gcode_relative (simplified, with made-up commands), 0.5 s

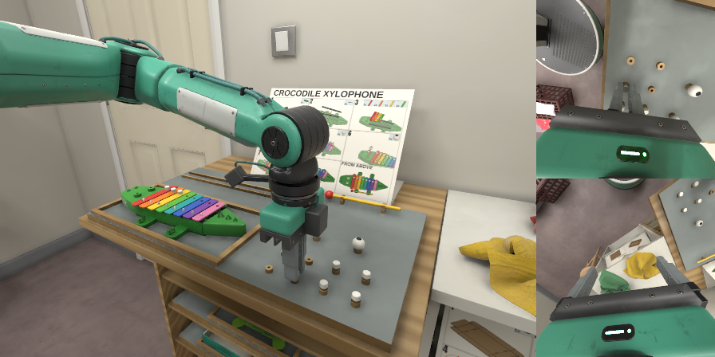R 577 -154 281, 0 0 -100, 10 100 0, 110. L 463 154 41, 0 0 -100, 96 29 0, 11. Base. Camera 197 -109 336, 60 72 -36, 76 -65 -4

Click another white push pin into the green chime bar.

T2 G91 G1 X0.0 Y4.6 Z21.8 A0.0 B0.0 C0.0 S0.5
